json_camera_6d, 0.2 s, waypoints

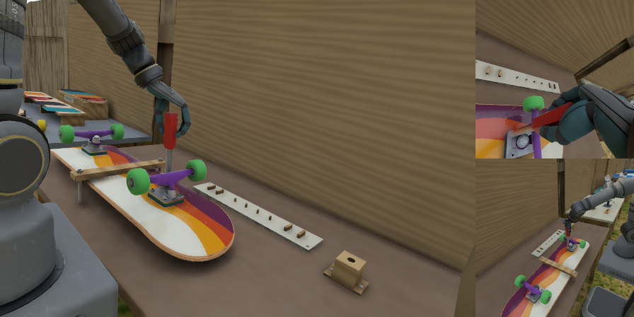R -158 -64 658, -14 95 28, 99 11 11, 23, tips 12 22 104, 18 56 105, 3 57 105. Base. Camera 377, 14 -95 -28
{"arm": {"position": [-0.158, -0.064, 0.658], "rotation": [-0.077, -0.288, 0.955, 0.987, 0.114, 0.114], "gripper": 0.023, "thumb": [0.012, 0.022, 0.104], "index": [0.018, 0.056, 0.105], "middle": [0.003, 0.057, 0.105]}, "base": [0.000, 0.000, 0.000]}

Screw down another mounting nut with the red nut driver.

{"arm": {"position": [-0.160, -0.065, 0.659], "rotation": [0.540, -0.161, 0.826, 0.830, 0.266, -0.491], "gripper": 0.009, "thumb": [0.015, 0.036, 0.100], "index": [0.017, 0.047, 0.103], "middle": [0.003, 0.051, 0.103]}, "base": [0.000, 0.000, 0.000]}
